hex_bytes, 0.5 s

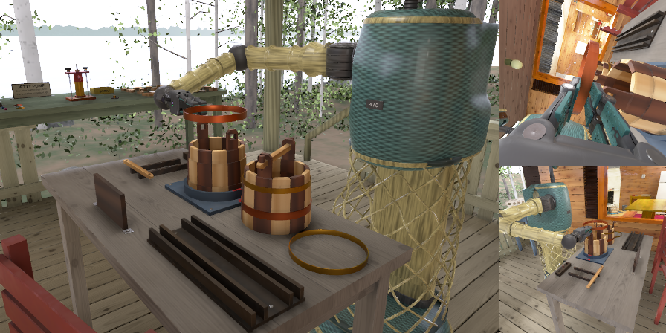R -169 236 1286, 60 2 -80, -2 100 1, 20. Base. Camera 1271, 0 32 95, 100 -1 0

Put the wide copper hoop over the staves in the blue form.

7E084A802800800800DFF800800800
